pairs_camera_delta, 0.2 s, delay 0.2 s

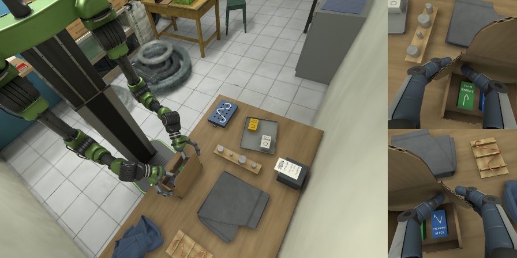R -106 296 933, 63 71 30, -63 70 -34, 25, tips 0 -22 145, 12 13 146, -12 27 147. L 10 140 1014, 71 60 36, -45 78 -43, 24, tips 0 24 145, 12 -9 147, -12 -27 147. Base. Camera 1873, -16 -55 -82

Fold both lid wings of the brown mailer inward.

R: position x=+2 y=-12 z=+8 rotation rx=+5.0 ry=+3.9 rz=+10.7 grip=-1 thumb thumb_x=+0 thumb_y=-1 thumb_z=+0 index index_x=+0 index_y=-1 index_z=+0 middle middle_x=+0 middle_y=-2 middle_z=-1 | L: position x=-12 y=+7 z=-2 rotation rx=-0.7 ry=-9.2 rz=-6.8 grip=-16 thumb thumb_x=+0 thumb_y=-11 thumb_z=-3 index index_x=+0 index_y=+9 index_z=-4 middle middle_x=+0 middle_y=+11 middle_z=-3 | base forward=+0 left=+0 turn_left=+0.0
